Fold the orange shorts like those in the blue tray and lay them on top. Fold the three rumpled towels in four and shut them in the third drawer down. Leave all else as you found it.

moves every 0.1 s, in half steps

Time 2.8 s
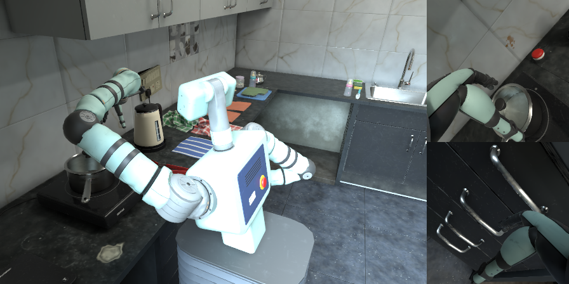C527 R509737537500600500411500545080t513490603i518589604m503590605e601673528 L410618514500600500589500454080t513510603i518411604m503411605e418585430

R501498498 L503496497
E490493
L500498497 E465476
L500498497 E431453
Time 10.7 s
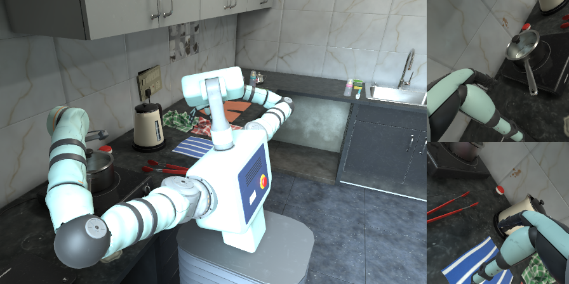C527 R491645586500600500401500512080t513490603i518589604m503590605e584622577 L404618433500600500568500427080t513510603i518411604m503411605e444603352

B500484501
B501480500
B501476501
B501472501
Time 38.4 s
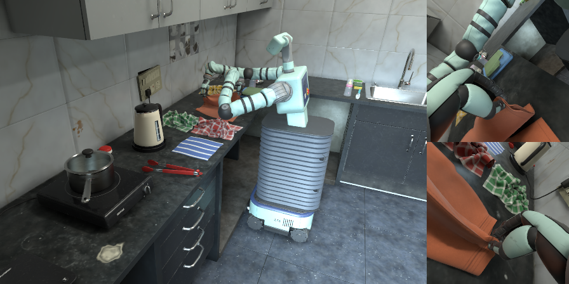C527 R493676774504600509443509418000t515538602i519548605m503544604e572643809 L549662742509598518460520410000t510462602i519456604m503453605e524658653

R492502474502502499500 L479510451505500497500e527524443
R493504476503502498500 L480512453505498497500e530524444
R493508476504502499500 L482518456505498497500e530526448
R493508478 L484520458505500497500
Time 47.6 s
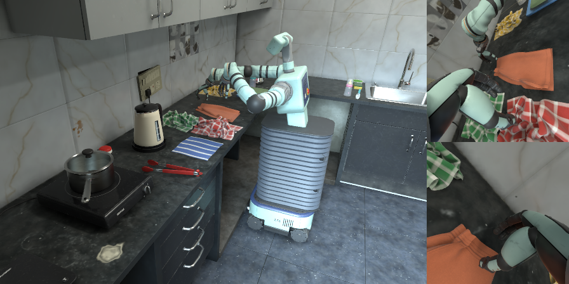C527 R488678764504600498409504540046t513510605i518569606m503569605e568637801 L521646688501600500538500408043t512489605i518433606m503433605e557627603

R497524499498502497500t500503500i500498500
R498522501499502498500t500499500i500499500
R500520500499502498500
R503518501t500499500
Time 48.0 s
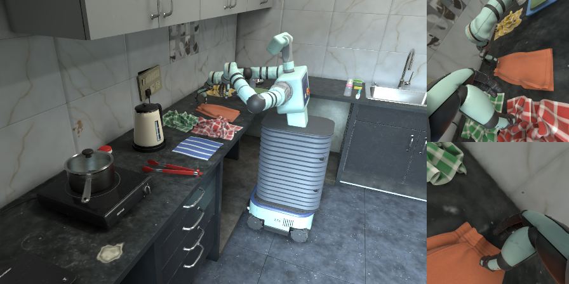C527 R487684764507600497409507542043t513511605i518567606m503568605e568640799 L522646688501600500538500408043t512489605i518433606m503433605e557627603

R503516501
R503516501
R504516502
R504514502
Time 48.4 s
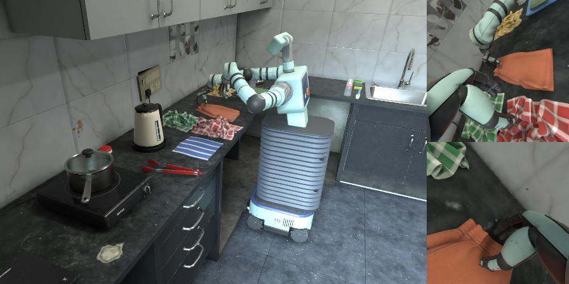C527 R487689764507600497409507542044t512511605i518567606m503568605e568642798 L522646688501600500538500408043t512489605i518433606m503433605e557627603

R503512501
R503508501
R503502501
hold
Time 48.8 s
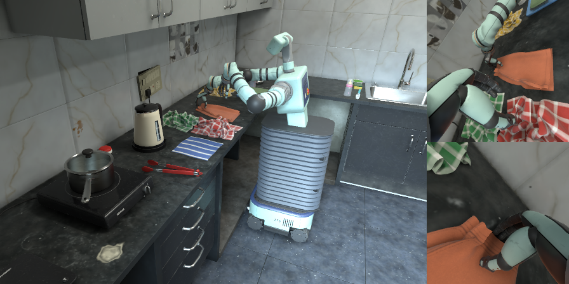C527 R487691764507600497409507542044t512511605i518567606m503568605e568644798 L521646688501600500538500408043t512489605i518433606m503433605e557627603

hold
hold
R504500499
R504502499
R504502502
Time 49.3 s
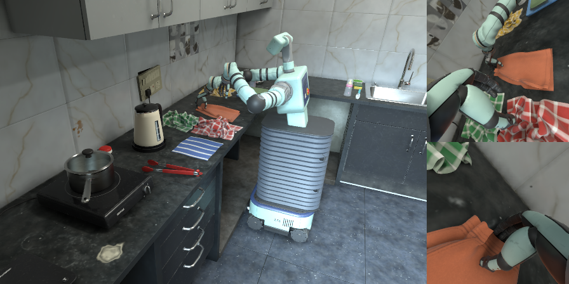C527 R487692764506600497409507542044t512511605i518567606m503568605e568644798 L522646688501600500538500408043t512489605i518433606m503433605e557627603

R504500502
R503500501
R503500501
R503500501
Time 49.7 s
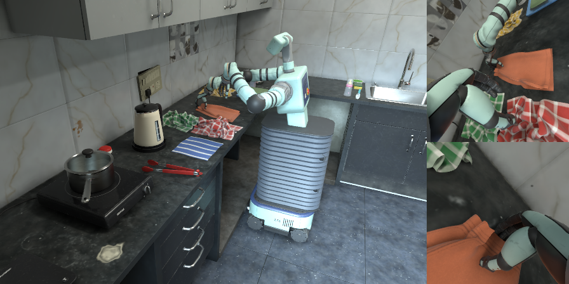C527 R487693764507600497409507542044t513511605i518567606m503568605e568644798 L522646688501600500538500408043t512489605i518433606m503433605e557627603

R504500502
R506500501
R504502499i500501500
R503502501m501500500
hold
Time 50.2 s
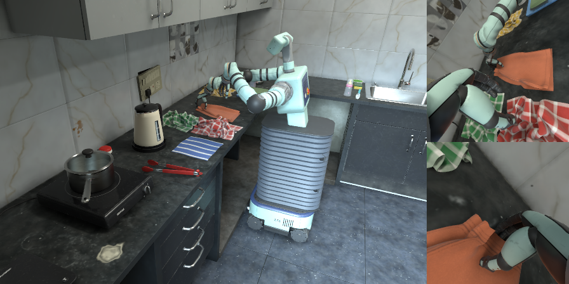C527 R487693764506600497409507542044t513511605i518568606m504568605e568645798 L522646688500600500538500408043t512489605i518433606m503433605e557627603

hold
R503504501t500502500i500498500m500498500
R506502501t501507499i500495499
R507502500t501516498i500490499m500495499
R507502500t502526494i499482497m500491498
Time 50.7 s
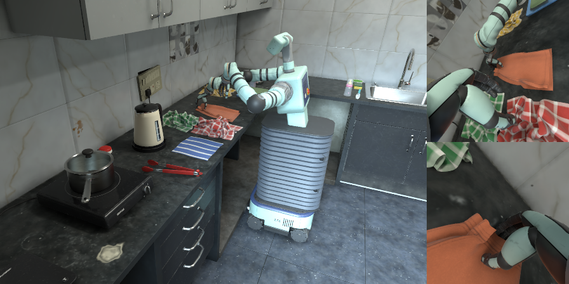C527 R488693764506600497409507542031t513519604i518561605m504565605e568645798 L522646688501600500538500408043t512489605i518433606m503433605e557627603

Rt502529491i499481495m500488497
R507500500t502522492m500489498
R506500498t501509497i500493498
R506500498t500501501i500496500m500497501
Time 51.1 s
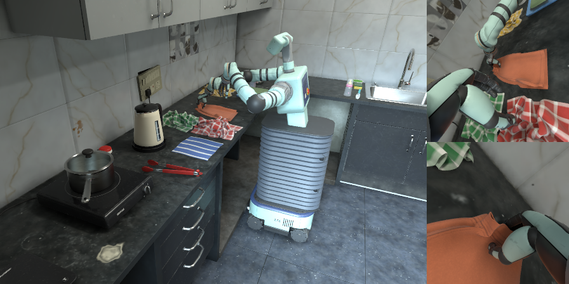C527 R488694764506600497409507542006t514535600i517552603m504554603e568645799 L522646688501600500538500408043t512489605i518433606m503433605e557627603

R507500500t500500501i500497500
R507502500t500498501i500497500
R506502498t500499501i500496500m500498500
R506502498
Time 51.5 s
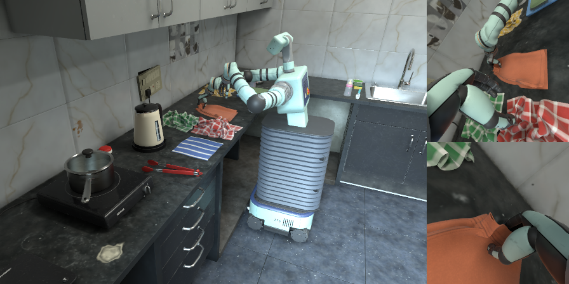C527 R489693763506600497409507542007t514533601i517552604m504554604e569645799 L522646687500600500538500408043t512489605i518433606m503433605e557627603

R509502499t500503500i500495499m500497500
R509502499t501511496i500490496m500494498
Rt502516493i500486494m500492497
R506502498t502519491i499484493m500491497
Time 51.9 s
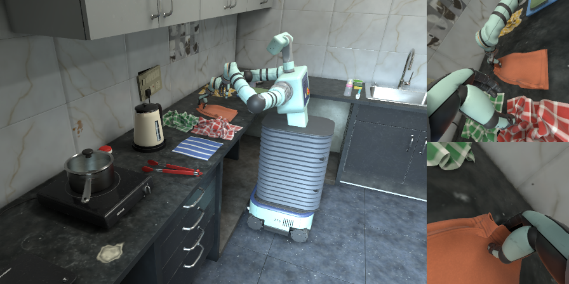C527 R490693763506600497409507542003t514535601i518551604m503551604e569645800 L522646688500600500538500408043t512489605i518433606m503433605e557627603

R508502497i499484493
Rt502519490i499483493
R507502500i501482493m501493497
R507502500t502519491m501493497
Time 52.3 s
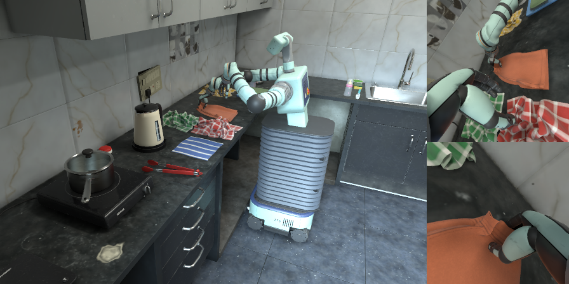C527 R491693763506600497409507542001t514536601i518551604m503550604e569645800 L522646687500600500538500408043t512489605i518433606m503433605e557627603

R507502500
Ri497481492m500492497
R504502499t502519491
Rm500491496
hold
Rt501520490m501491496
R503500501i496480491
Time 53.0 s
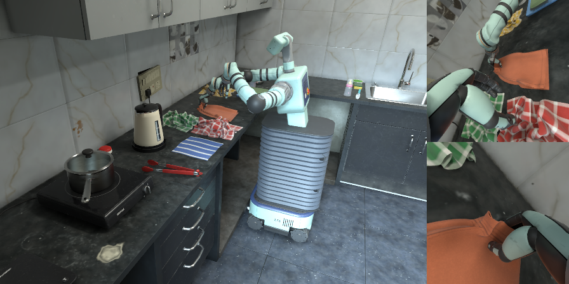C527 R491693762506600497409507542001t515537601i521551605m504550604e569645800 L522646688500600500538500408043t512489605i518433606m503433605e557627603

hold
Rm500491496
hold
R504502502
R503496501
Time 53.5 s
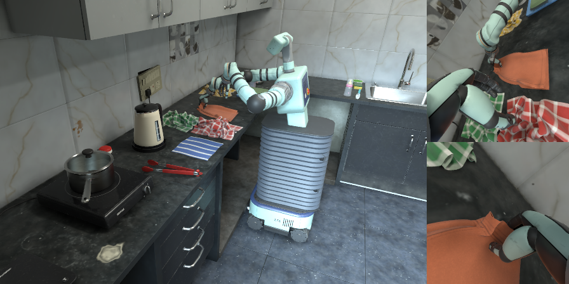C527 R491693762506600497409507542000t513537601i514551605m503549604e569645800 L522646687500600500538500408043t512489605i518433606m503433605e557627603

R504494502
R504490502
R506484501
R506478498
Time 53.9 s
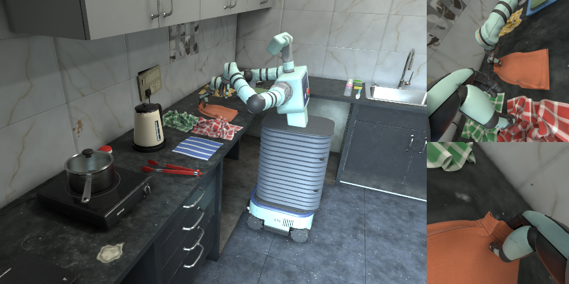C527 R491692762507600497409507542000t513537601i514551605m503549604e569645801 L521646688501600500538500408043t512489605i518433606m503433605e557627603

R508476497
R508474497
R508472497501500502500
R511470498502500503500
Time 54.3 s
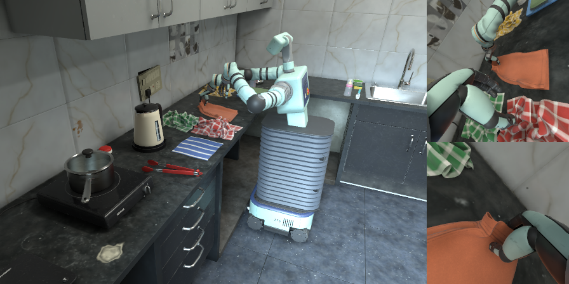C527 R492687762506600497409506542000t513537601i514551605m503549604e569642801 L522646688501600500538500408043t512489605i518433606m503433605e557627603

R513468498502500503500
R515464497502500503500
R518460495501500504500
R520458494501500504500
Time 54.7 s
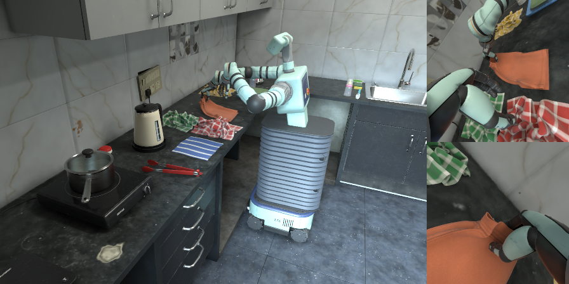C527 R495679760503600499409503542000t513537601i514551605m503549604e569639804 L522646688501600500538500408043t512489605i518433606m503433605e557627603

R522456493502500503500
R522458493502500503500
R513472498
R506488501
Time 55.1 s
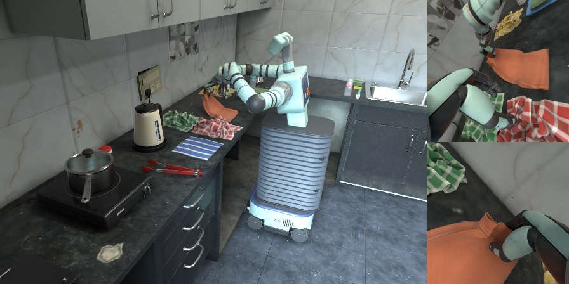C527 R498672759500600500409500542000t513537601i514551605m503549604e570634806 L522646687501600500538500408043t512489605i518433606m503433605e557627603

R503496501
hold
hold
hold
R520466494
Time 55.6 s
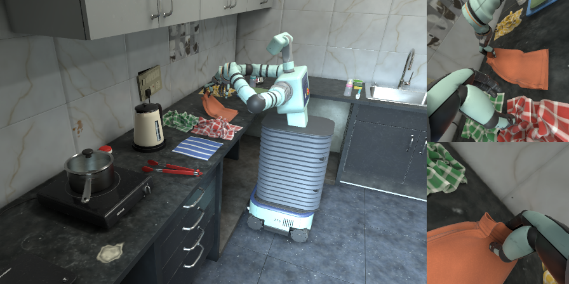C527 R499671759500600500409501542000t513537601i514551605m503549604e570634805 L521646688501600500538500408043t512489605i518433606m503433605e557627603

R536434485
R541426482
R539428483
R539430486502500499500
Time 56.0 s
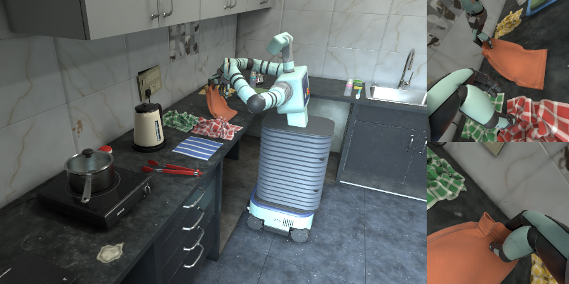C527 R507655755500600500409500541000t513537601i514551605m503549604e570625806 L522646687501600500538500408043t512489605i518433606m503433605e557627603

R537432487
R535436488500500500500
R535438488
R535440491
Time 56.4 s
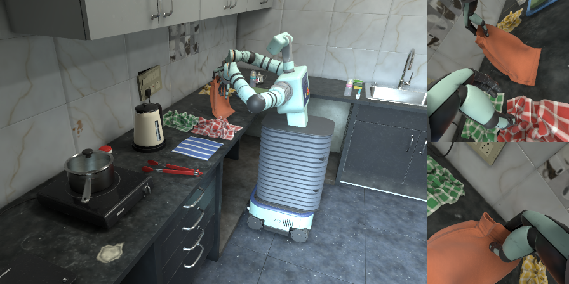C527 R514642752500600500409499541000t513537601i514551605m503549604e572613806 L522646688501600500538500408043t512489605i518433606m503433605e557627603

R533444492
R533450492
R532454493
R532456500
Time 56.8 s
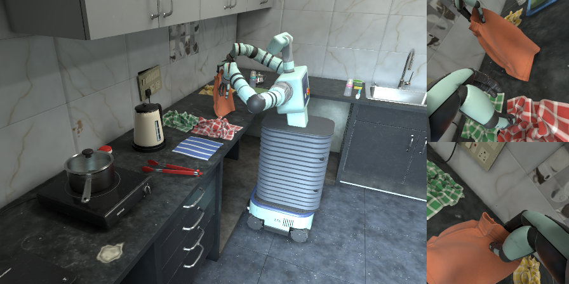C527 R521632750500600500409500541000t513537601i514551605m503549604e575603806 L522646687501600500538500408043t512489605i518433606m503433605e557627603

R534458508
R538458517
R542458527
R544460536e529482531
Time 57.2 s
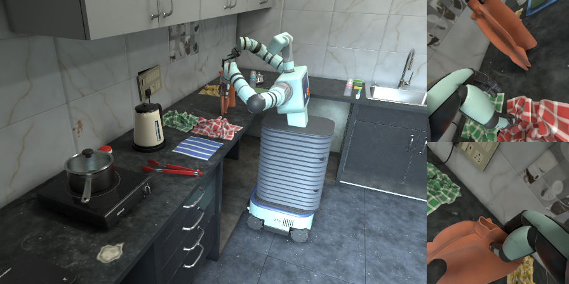C527 R529623754499600500409499541000t513537601i514551605m503549604e581595810 L522646688501600500538500408043t512489605i518433606m503433605e557627603

R546460543
R550464548
R551466555
R553470556
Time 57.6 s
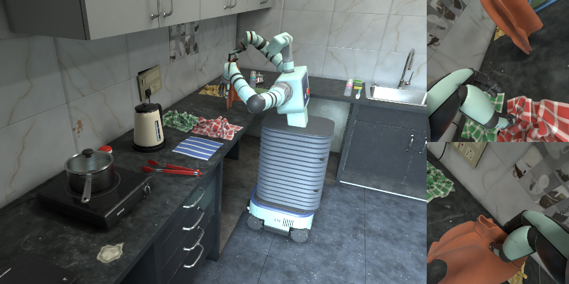C527 R540616765499600500409499541000t513537601i514551605m503549604e592591820 L522646688501600500538500408043t512489605i518433606m503433605e557628603

R551476557e547500548
R548482557
R546488558
R546494558
